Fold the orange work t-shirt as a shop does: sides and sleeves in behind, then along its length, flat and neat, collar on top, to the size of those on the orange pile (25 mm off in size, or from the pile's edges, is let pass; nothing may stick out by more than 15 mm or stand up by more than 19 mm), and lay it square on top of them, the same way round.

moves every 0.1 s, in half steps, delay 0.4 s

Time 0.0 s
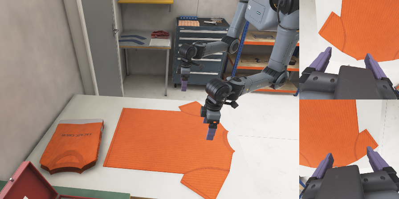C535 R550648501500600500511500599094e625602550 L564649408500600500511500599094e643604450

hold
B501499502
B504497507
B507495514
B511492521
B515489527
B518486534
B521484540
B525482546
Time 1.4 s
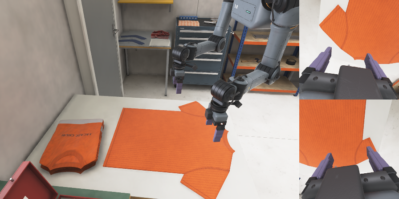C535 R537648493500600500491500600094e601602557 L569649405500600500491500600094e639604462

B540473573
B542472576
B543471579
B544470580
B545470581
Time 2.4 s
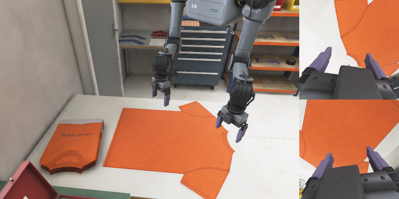C535 R511648460500600500438500579094e530602548 L586649403500600500438500579094e614604489

B542471577
B541472575
B539473571
B536475566
B534476563
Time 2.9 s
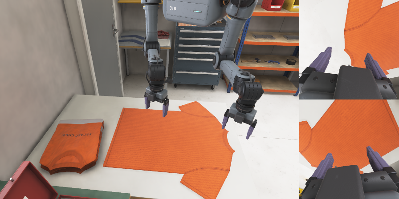C535 R506648437500600500417500556094e497602526 L595649406500600500417500556094e595604496

B532478558
B529480553
B525482547
B522483542
B519486536
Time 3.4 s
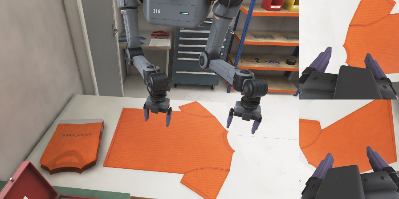C535 R508648418500600500406500533094e476602502 L602650411500600500406500533094e578604497

B516488530
B512491523
B508494516
B505496509
hold
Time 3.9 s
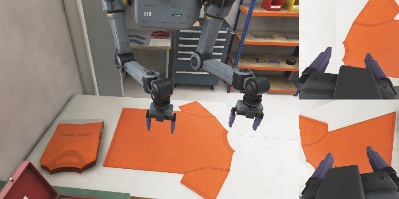C535 R511648406500600500402500518094e467602485 L605649414500600500402500518094e569604496

hold
hold
hold
hold
R493500501499504502500 L495500496500504500500
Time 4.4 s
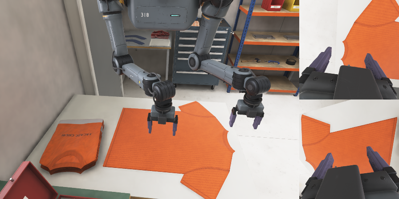C535 R512648404500600500401500515094e465602481 L605649415500600500401500515094e567604496

R487500501499508502500 L492502492500508500500
R480500502497512501500 L489504489500512500500
R477502503497514503500 L486504486500514500496
R474502505498516506500 L483504482500516500500
R470500505498518506500 L481504479500520500494
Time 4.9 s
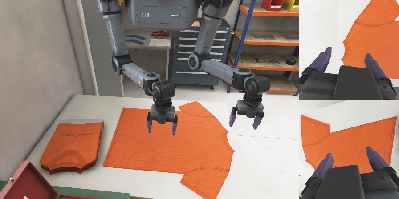C535 R511648405499600500402499518094e464602482 L605650414500600500402500518094e567604496

R464500504496522505500 L477504477500522500500
R459502505496524505500 L477506477500524500495
R458502507496526505500 L474506474500526500500
R456502508495528507500 L473506471500528500500
R451502508495528507500 L471506471499530502500
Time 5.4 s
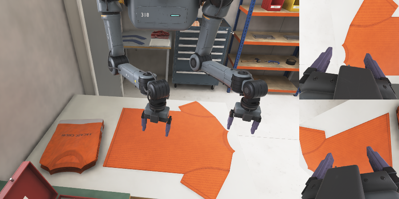C535 R503648406495600497406496534094e457604483 L600651409500600500406500534088e568605493

R448500506495530507500 L469508470499530502495
R447502508494532508500 L465508468500532500500
R447502508494532508500 L468508467500534500497
R443502507494534508500 L467508465500534500500
R442500509494534508500 L465508464500534500497
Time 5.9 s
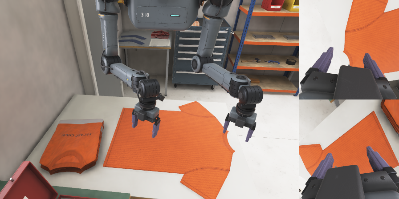C535 R490649407488599494419494558094e447604486 L592653401500600500419500559081e569605488

R442500509494534508500 L466508467500534500500
R444502509494534508500 L466508467499534502497
R444502509494534508500 L466508467499534502500
R444500509494534508500 L466508467498534499497
R447500508495532507500 L468506467498534499500
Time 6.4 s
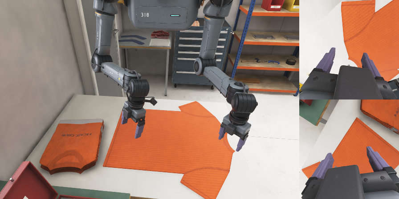C535 R474649410478597494443492582094e434602486 L583655391500600501443500582075e571605480

R449502509495530507500 L470506468500532500500
R450502510495530507500 L470506468500530500500
R453500509495528507500 L471508471500528500496
R458500508495526507500 L474506474500526500500
R460502507495524507500 L476504475499524502500
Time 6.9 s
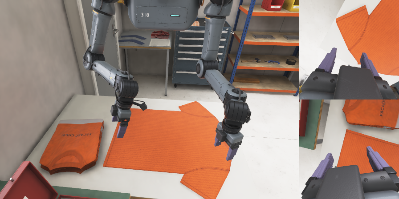C535 R459649412470595497472494596094e425599487 L573657382500600500472500596069e572605471

R463502506496522505500 L477504477499522502500
R467500506498520506500 L480506481500520500497
R472500506498518506500 L483504482500518500500
R477500503497514503500 L486504486500516500500
R481500505497512501500 L489502489500512500500
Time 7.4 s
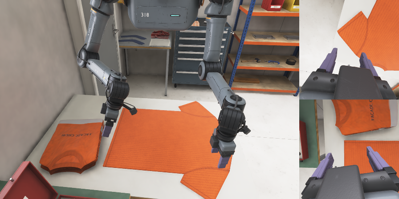C535 R447649414464593501497498600094e419597489 L566659375500600500497500600065e572603463

R485500505499510502500 L490502492500508500500
hold
R498500499 L499500497500502500500
hold
hold
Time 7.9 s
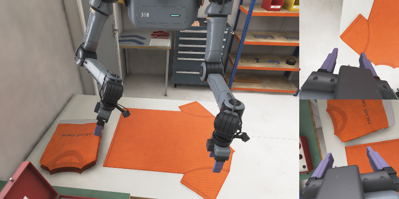C535 R441649416462592504511500599094e416596489 L562660371500600500510500599062e573602458

hold
R500510500e500510500 L500510500e499510502
R500524500e500524500 L500526500e499526502
R500540500e500538500 L499540502e500538500
R500548500e502542501 L499548502e503542499
R500552500e503544503 L500550500e504542500
